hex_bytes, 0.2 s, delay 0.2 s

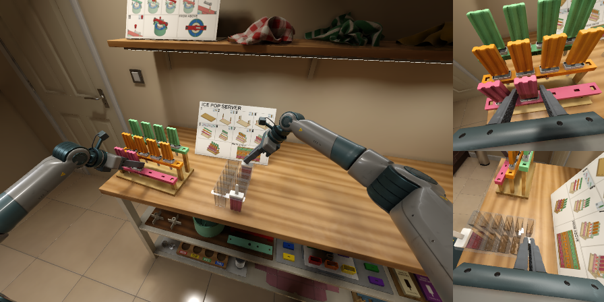R 94 503 599, -54 82 18, 31 0 95, 5. L -412 516 590, 25 71 66, 93 0 -36, 60. Base. Head 14 37. Camera 1491, 0 60 80, 100 0 0

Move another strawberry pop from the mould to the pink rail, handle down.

800800800800800800FFF805800781800800800882800800800800800
